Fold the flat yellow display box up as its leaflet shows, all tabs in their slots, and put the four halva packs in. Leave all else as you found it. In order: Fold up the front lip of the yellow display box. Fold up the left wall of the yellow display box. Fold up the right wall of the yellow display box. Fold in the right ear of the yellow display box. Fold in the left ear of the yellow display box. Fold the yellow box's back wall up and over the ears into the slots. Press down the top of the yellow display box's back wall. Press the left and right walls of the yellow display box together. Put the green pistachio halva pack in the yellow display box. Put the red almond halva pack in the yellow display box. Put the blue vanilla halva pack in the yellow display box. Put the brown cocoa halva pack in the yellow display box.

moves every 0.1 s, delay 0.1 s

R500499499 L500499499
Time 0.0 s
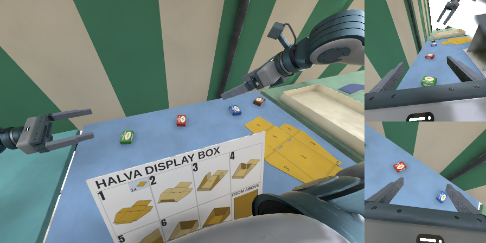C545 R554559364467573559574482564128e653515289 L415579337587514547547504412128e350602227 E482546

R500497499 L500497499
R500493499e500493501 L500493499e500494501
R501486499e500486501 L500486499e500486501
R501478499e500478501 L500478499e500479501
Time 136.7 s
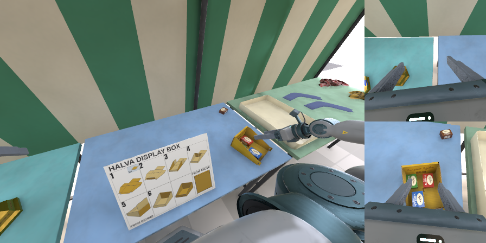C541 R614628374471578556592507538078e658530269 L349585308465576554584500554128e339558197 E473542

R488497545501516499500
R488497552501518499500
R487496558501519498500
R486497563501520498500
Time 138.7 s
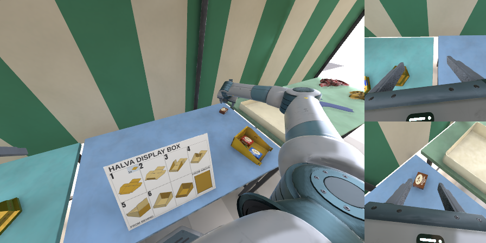C541 R593632459534577553583501444078e614558351 L350585307465576554584500554128e339557196 E473542

R494523524500515498500
R495519518500512499500
hold
R500503502
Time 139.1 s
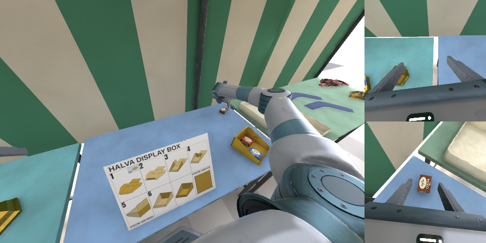C541 R591640466543577547573500432078e598564360 L350585307465576554584500555128e339557196 E473542

R501499499501501500500
hold
hold
hold
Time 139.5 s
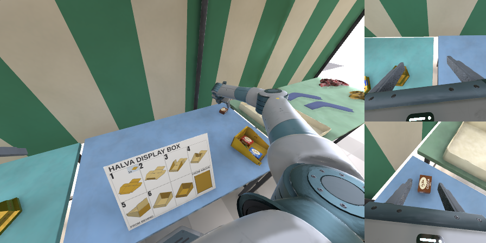C541 R591640467544577546572500431078e595565361 L350585307465576554584500554128e339557196 E473542

R500499499
R501499499
R505509501
R510523505
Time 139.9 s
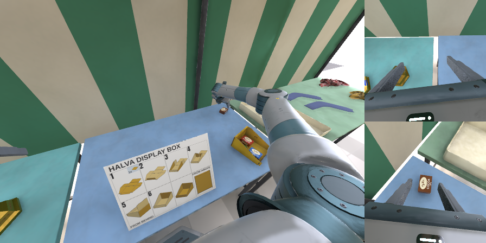C541 R591640467544577546572500431078e595565361 L350585307465576554584500554128e339557196 E473542

R512533507
R511535508
R510532507
R508529506500500500486
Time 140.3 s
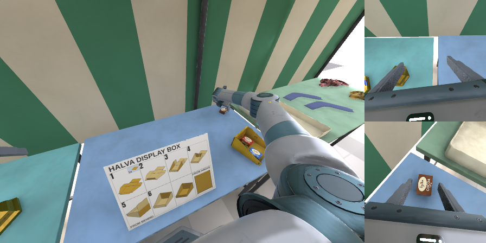C541 R595651470544577546572500431078e591570361 L350585307465576554584500554128e339557196 E473542

R506521504
R503512502
R501505499
hold
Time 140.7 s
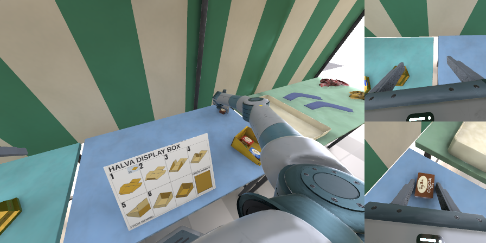C541 R597659471544577546572500431064e584576362 L350585307465576554584500554128e339557196 E473542

hold
R500499499501500500481
R500499499
hold
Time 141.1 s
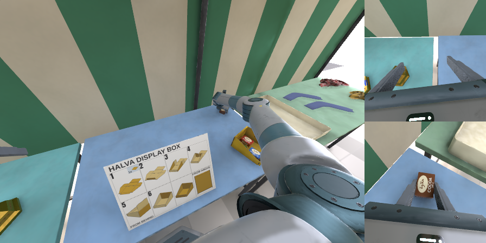C541 R597659471544577546572500431050e584576362 L350585307465576554584500554128e339557196 E473542

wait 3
R500486499
R500474498500500500500
R502462497500499500500
R502459494500498500500
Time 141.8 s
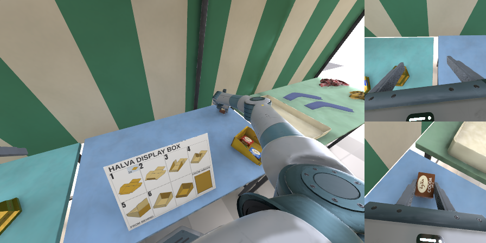C541 R597656471544577547572500431050e587574362 L350585307465576554584500554128e339557196 E473542

R503456491500495500500e531472493
R503454488500493500500
R504453485500491500500
R505453483500490500500
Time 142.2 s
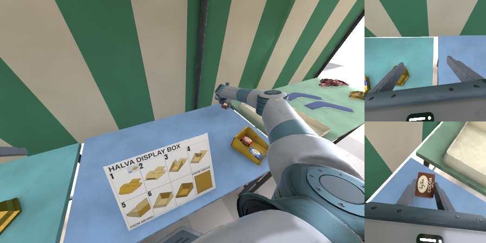C541 R597641469542576549576500435050e598565359 L350585307465576554584500554128e339557196 E473542

R505456483500490500500
R505460483500491500500
R505465481499491499500
R506469479499490499500
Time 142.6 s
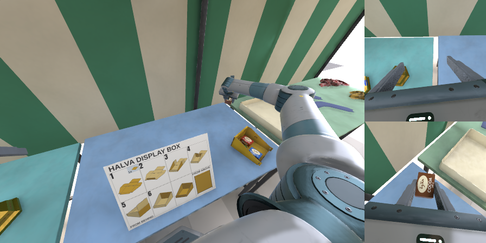C541 R599626464536576553583500444050e611557353 L350585307465576554584500554128e339557196 E473542

R507472475500489499500
R509475472500488500500
R510478468500487500500
R511481464500486500500
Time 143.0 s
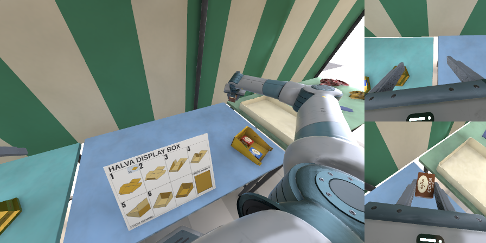C541 R601617456530576557589499455050e623553344 L350585307465576554584500554128e339557196 E473542

R512484460500484500500
R513486456500483500500
R514488452500482500500
R515491449500481499500
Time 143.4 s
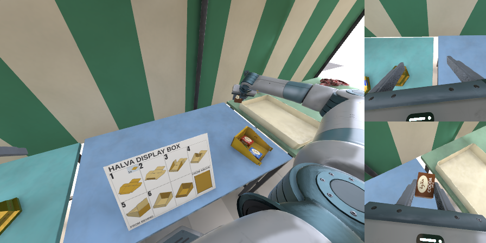C541 R605611443520576562596498471050e637551330 L350585307465576554584500554128e339557196 E473542

R516494445499480499500
R516496442499480499500e533496436 Le500502502
R517498438499479500500e531497430
R518500436500477500500e527497426
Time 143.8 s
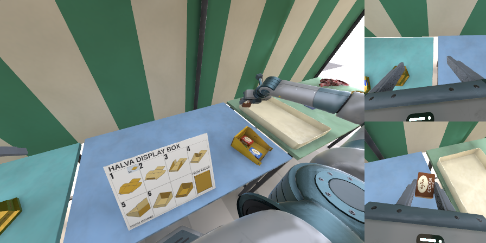C541 R610609425507576565600497494050e649548309 L349585307465576554584500554128e339557197 E473542

R518502436500477500500e521494429
R517504439500478500500e516494433
R515506445500480500500
R514508450500481500500
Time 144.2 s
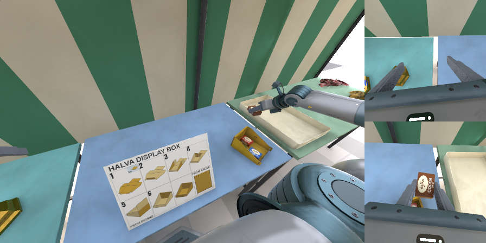C541 R616610404490576564598496520050e657547284 L349585307465576554584500554128e339558197 E473542

R512509455500483499500
R512511460500484499500
R510513465500486499500e501503470
R509515469500487500500
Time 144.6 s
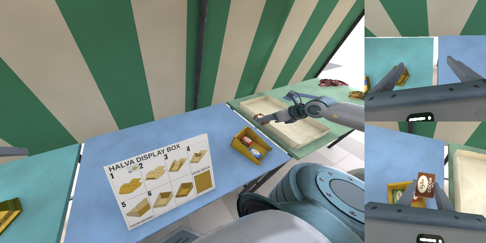C541 R620614387476576560591495542050e659545265 L349585308465576554584500554128e339558197 E473542

R507519473500488500500
R507524474500487500500
R506531473500486500500
R507534472500485499500e499522485
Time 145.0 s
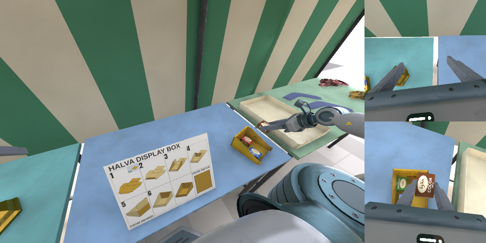C541 R623621378467576556583495555050e659549258 L349585308465576554584500554128e339558198 E473542

R505525479500489499500e499518489
Re499512496
R500503496
hold
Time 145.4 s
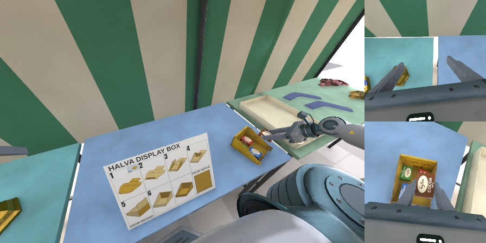C541 R624629372461576552576495564050e659554256 L349585308465576554584500554128e339558198 E473542

hold
hold
R501516498
R502534498500501500500
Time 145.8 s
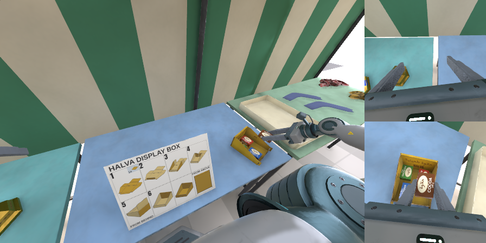C541 R624630372462577552576495565050e659554256 L349585308465576554584500554128e339558197 E473542

R502546498
R502545499e499518511
R502538499500501500500
R502531500
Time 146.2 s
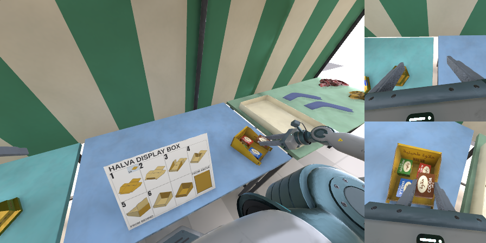C541 R625643372462576552577495564050e659559259 L349585308465576554584500554128e339558197 E473542

R502524499
R500520499
R500518498
R498516498
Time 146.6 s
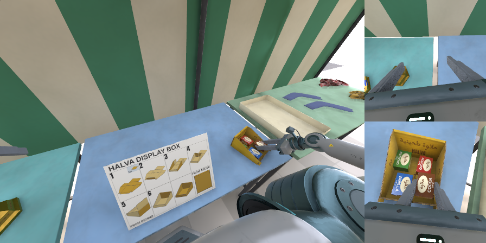C541 R625654372462576552577495564050e658564262 L349585308465576554584500554128e339558197 E473542

R499511498
hold
hold
hold
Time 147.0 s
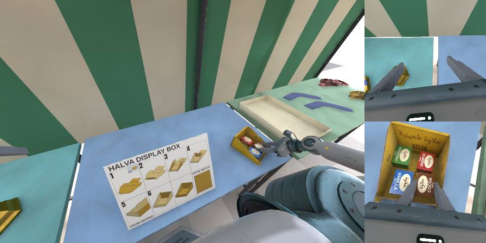C541 R625658372462576552577495564050e658565262 L349585308465576554584500554128e339558197 E473542

hold
R500499499500500500514
R500499499500500500506
hold
hold
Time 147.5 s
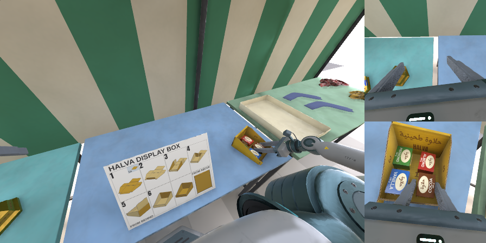C541 R625658372462577552577495564056e658565263 L349585308465576554584500554128e339558197 E473542

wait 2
R505487492
R510475485e500494477
R512464481
R511459482
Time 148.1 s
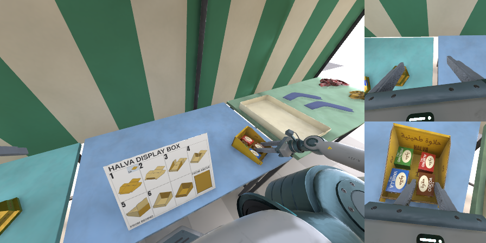C541 R626654370462577552577495564056e658563259 L349585308465576554584500554128e339558197 E473542

R508455488
R505451494500499500515
R506447500e500482488
R507444504500500500529e500484491
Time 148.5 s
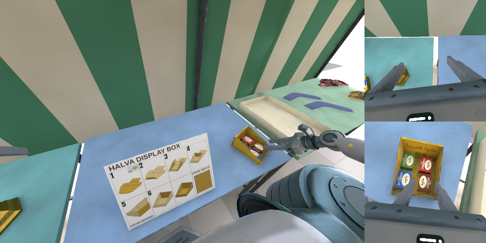C541 R629640365462577552577495564071e658557251 L349585308465576554584500554128e339558198 E473542

R512443508
R515443511500500501529
R517444513
R517448513
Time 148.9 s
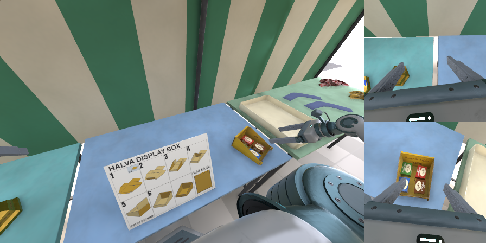C541 R633621368463577552577495564128e658551250 L349585308465576554584500554128e339558198 E473542

R512463508
R506480504501500500500
hold
hold
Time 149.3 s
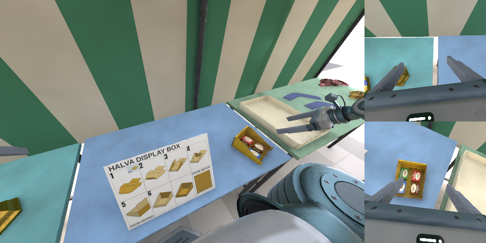C541 R637607371462577552577495564128e659547252 L349585308465576554584500554128e339558198 E473542

hold
hold
hold
hold
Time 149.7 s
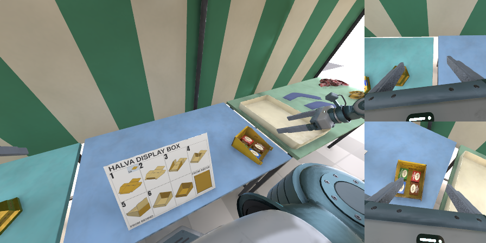C541 R637607371462576552577495564128e658547252 L349585308465576554584500554128e339558198 E473542

hold
hold
hold
hold
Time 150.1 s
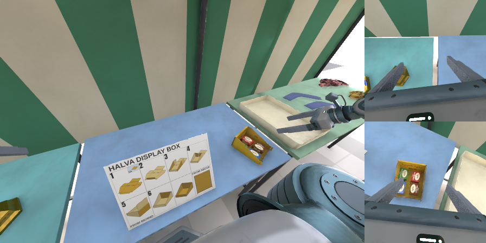C541 R637607371462576552577495564128e658547252 L349585308465576554584500554128e339558198 E473542

done
